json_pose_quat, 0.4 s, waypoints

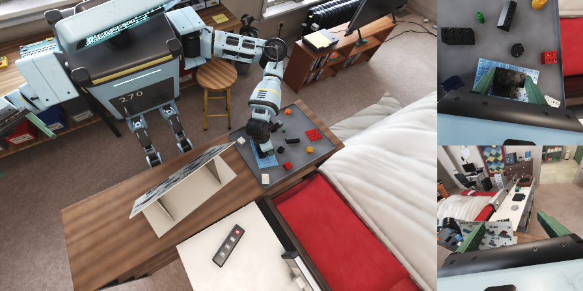R 387 -299 490, 86 39 -34, 42 -91 2, 110. L 492 410 58, 13 42 -90, 96 -29 0, 62. Base. Camera 775 -24 896, -42 24 -87, 48 88 1
{"right": {"position": [0.387, -0.299, 0.490], "rotation": [0.114, -0.799, -0.183, -0.562], "gripper": 0.110}, "left": {"position": [0.492, 0.410, 0.058], "rotation": [0.135, -0.781, -0.582, -0.182], "gripper": 0.062}, "base": [0.000, 0.000, 0.000]}

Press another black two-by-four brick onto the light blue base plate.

{"left": {"position": [0.491, 0.409, 0.040], "gripper": 0.052}}
